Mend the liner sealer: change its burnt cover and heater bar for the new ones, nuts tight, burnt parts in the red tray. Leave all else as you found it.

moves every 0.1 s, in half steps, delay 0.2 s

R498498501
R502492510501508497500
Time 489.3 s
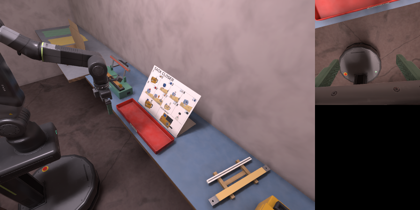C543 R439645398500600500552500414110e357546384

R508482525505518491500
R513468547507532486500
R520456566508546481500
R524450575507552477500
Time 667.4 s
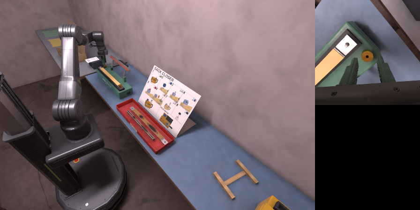C543 R389672563500600500499500600035e381581477

R499510498
hold
hold
R501498497501500502464
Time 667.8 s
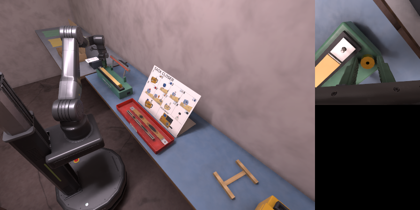C543 R389678563500600500499500600035e381582478

hold
R499498498500500500500
R499496498
hold
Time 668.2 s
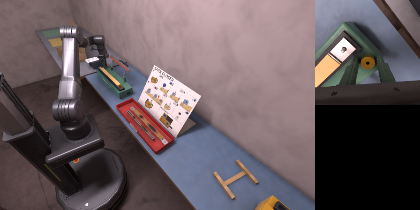C543 R389678563499600500499500600035e381582478

hold
hold
hold
R498478496500494500500
R497458495500484500500
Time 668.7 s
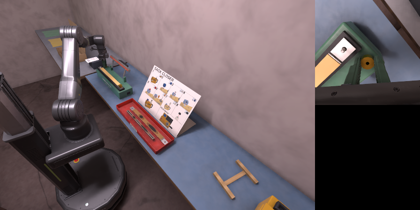C543 R389678563500600500499500600024e381582478

R493456490500464500500
R489468485500442500500
R487478482500430500500
R486486480500426500500
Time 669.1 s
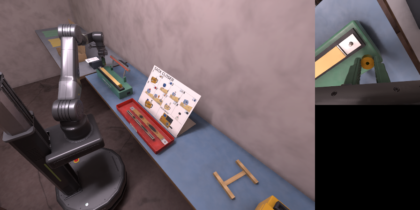C543 R388671562500600500479500598024e381580476

R486490480500420500500
R483492479500412500500
R483494477500408500500
R484494476500410500500
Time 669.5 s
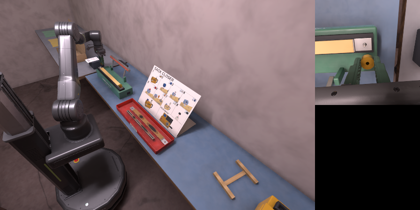C543 R385668558500600500428500569024e379576472

R487494482501424502500
R489500485501442502500
R494510492500468500500
R498516496
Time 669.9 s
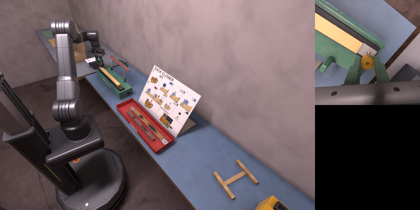C543 R382667554500600500401500515024e378573469

R501520497
R501516497500500500500
R501510497
hold
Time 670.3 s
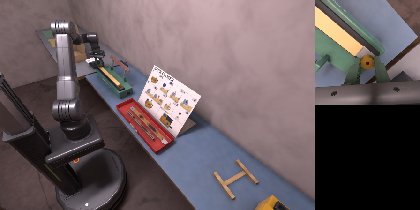C543 R381671553500600500400500506024e377573469

hold
R500500500500546500500
R500500500500592500500
R500500500500610500500
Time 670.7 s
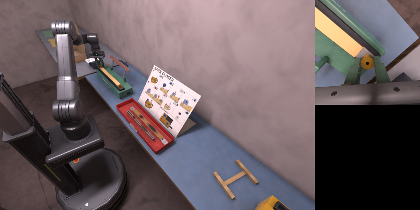C543 R381672553500600499401500510024e377574470

R500500500500612500500
R500500500502612499500
R502500499502612499500
R502498499500612500500
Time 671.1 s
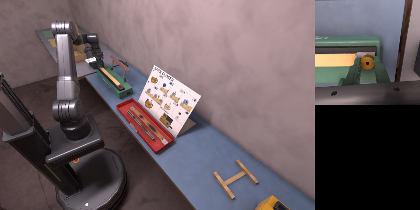C543 R381672553500600499439500579024e377574470

R501498497500610500500
R501498497500610500500
R501498497500612500500
R501498497500612500500
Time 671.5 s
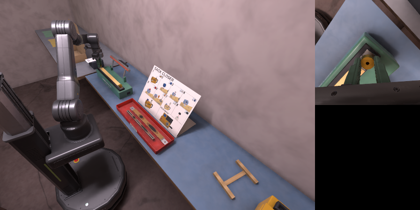C543 R381672553500600500518500598024e377573470

R501498497500610500500
R501498497500610500500
R501498497500610500500
R501498497500610500500
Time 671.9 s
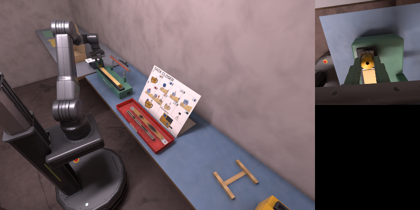C543 R381672554500600500585500552024e377573469

R501498497500612500500
R501498497500612500500
R501498497500610500500
R501498497500610500500
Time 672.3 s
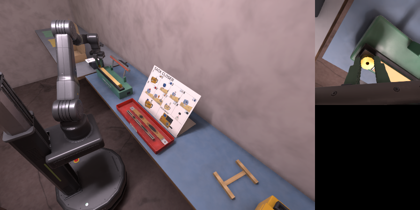C543 R381672554500600501596500471024e377573469

R499498498500612500500
R499498498500612500500
R499498498500610500500
R499498498500610500500
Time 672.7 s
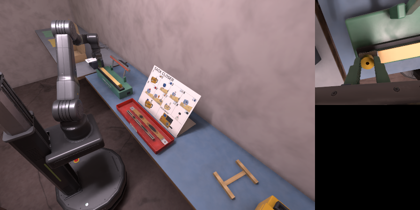C543 R382672554500600500543500410024e377573469

R499498498500610500500
R499498498500610500500
R499498498500610500500
R499498498500612500500
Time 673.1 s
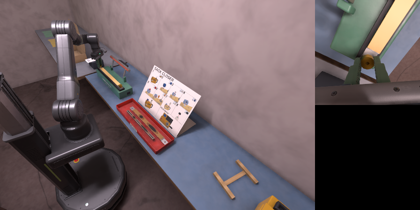C543 R382672553501600500462500407024e377574470

R499498498500604500500
R499498498500564500500
R499498498500522500500
hold
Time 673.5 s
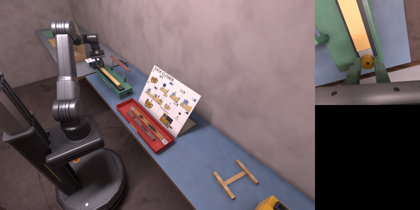C543 R381672553500600500408500460024e377574470

hold
R499498498500500500510
hold
hold
hold
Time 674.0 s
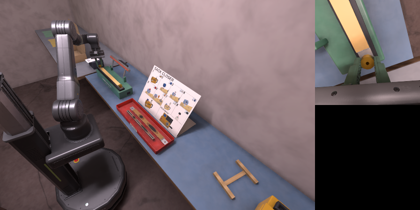C543 R381672553500600500407500464027e377574470

R501498497500474500500
R501498497500430500500
R501498497501400502500
R501498497501392502500
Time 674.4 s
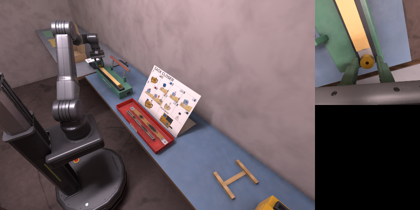C543 R381672553501600500413500450034e377574470

R501498497500390500500
R501500497500388500500
R499500498500390500500
R501498497500390500500
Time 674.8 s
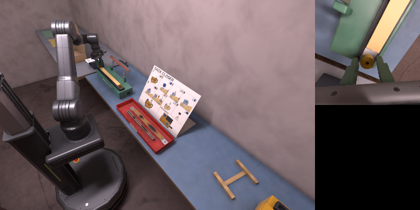C543 R381672553500600500477500403034e377573469

R499498498500388500500
R501498497500390500500
R500498500500390500500
R502498499500390500500
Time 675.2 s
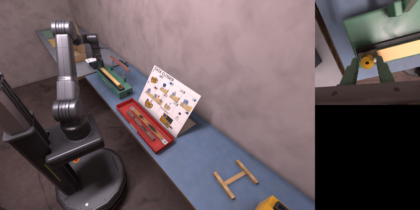C543 R381672553500600500557500418034e377573469

R501498497500390500500
R501498497500388500500
R499498498500388500500
R499498498500390500500
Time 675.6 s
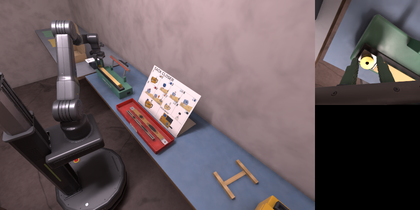C543 R382672553500600500599500487034e377573469

R499498498500390500500
R501498497500390500500
R501500497500390500500
R501500497500390500500
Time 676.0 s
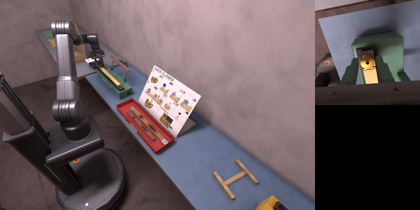C543 R381672553500600500576500565034e377573470

R499498498500388500500
R499498498500388500500
R499498498501390502500
R501498497501390502500
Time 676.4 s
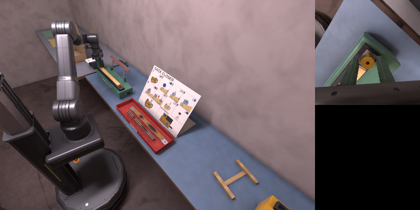C543 R381672553500600500503500600034e377574470

R501498497500390500500
R501498497502390499500
R499498498502390499500
R501498497500388500500
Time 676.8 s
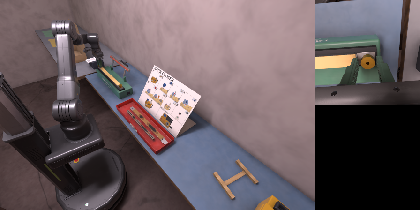C543 R381672553500600499428500569034e377574470

R501498497500414500500
R502498499500460500500
R499498498500490500500
hold
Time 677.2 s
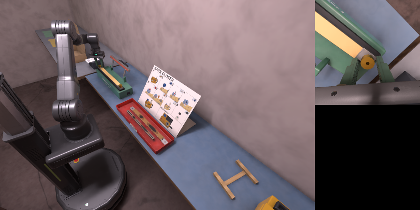C543 R381672553500600500400500507034e377573469

R499500498500500500466
R501498497
hold
hold
hold
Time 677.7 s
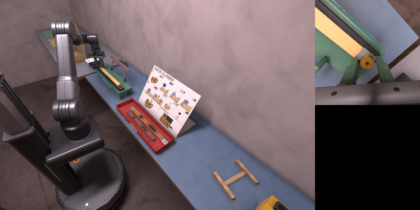C543 R381672553500600499400500506034e377574470

hold
R499498498500526500500
R499500498500570500500
R499500498500600500500
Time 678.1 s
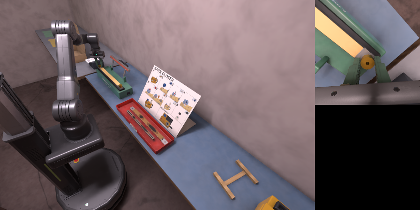C543 R381672553500600499400500508026e377573470

R502500499500608500500
R502500499500610500500
R502500499502612499500
R501500497502612499500
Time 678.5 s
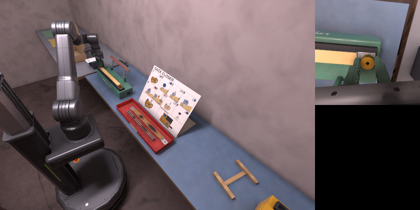C543 R381672553500600499431500573026e377574470

R501500497500610500500
R501500497500610500500
R501500497500610500500
R501500497500610500500
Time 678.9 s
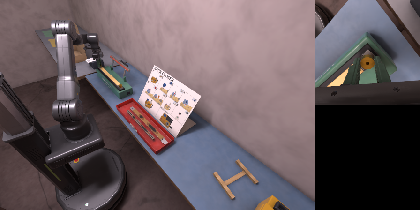C543 R381672553500600500508500600026e377573470

R501500497500612500500
R501500497500612500500
R501500497500610500500
R500500496500610500500
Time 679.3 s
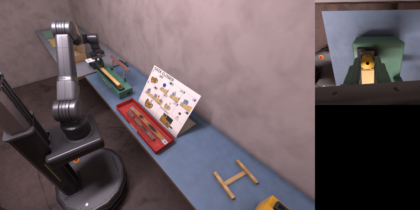C543 R381672554500600500580500561026e377573470

R500500496500610500500
R500500496500610500500
R500500496500612500500
R500500496500612500500
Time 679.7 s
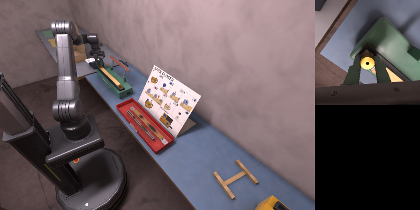C543 R381672554500600500598500482026e377573469

R500500496500610500500
R500500496500610500500
R498500496500610500500
R498500496500612500500
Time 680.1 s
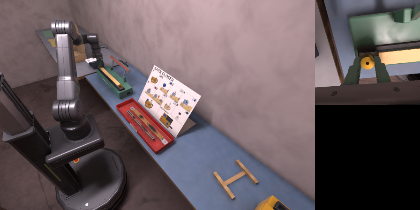C543 R382672554500600501553500415026e377573469

R498500496500612500500
R498500496500610500500
R499500498500610500500
R499500498500610500500
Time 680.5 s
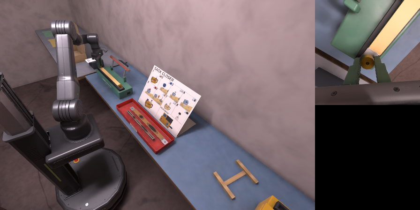C543 R382672553500600500472500404026e377573469

R499500498500610500500
R499500498500586500500
R499500498500542500500
hold
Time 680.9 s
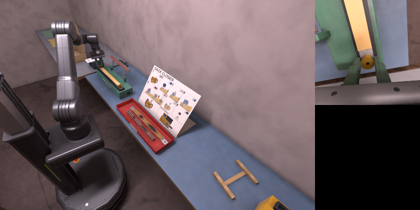C543 R382672553500600500411500454026e377574470

hold
R499500498500500500510
R499500498500500500508
hold
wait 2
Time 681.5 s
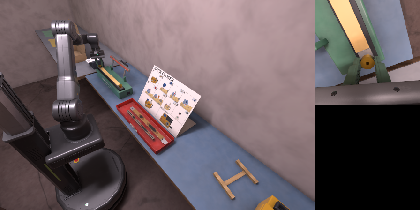C543 R381672553500600500407500464026e377574470

hold
R501498497501492502500
R501498497500454500500
R502498499500412500500
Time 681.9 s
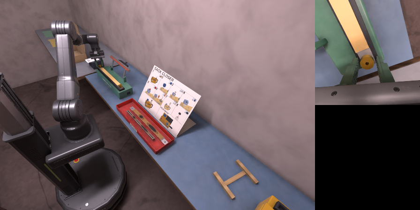C543 R381672553500600500407500463034e377574470

R499498498500394500500
R501498497500390500500
R499498498500388500500
R501498497500390500500
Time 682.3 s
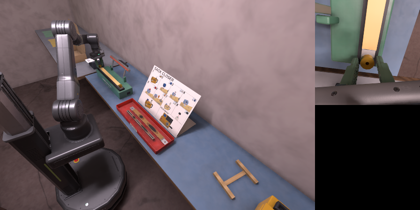C543 R381672553500600500448500415034e377574470

R501498497500390500500
R501498497500388500500
R500498500500388500500
R500498500500390500500
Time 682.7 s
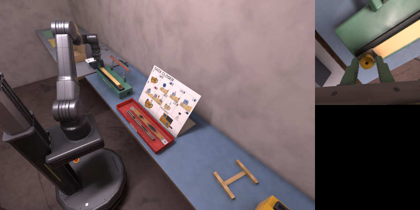C543 R381672553501600500529500404034e377573469

R501498497500390500500
R501498497500390500500
R499498498500390500500
R499500498500390500500
